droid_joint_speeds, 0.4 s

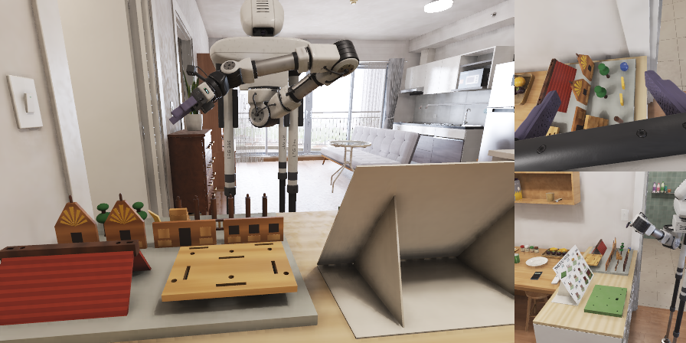R joints -52 117 70 144 -80 -35 -41, 541 -297 332, 34 -75 -57, -94 -29 -18, 110. Torso joints 683. Base. Camera 1323 -125 344, -97 8 -23, 9 100 -1

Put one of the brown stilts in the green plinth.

[-0.17, -0.25, 0.19, -0.18, -0.57, -0.98, 0.80, 0.00, -0.006, 0.000, 0.000, 0.000]
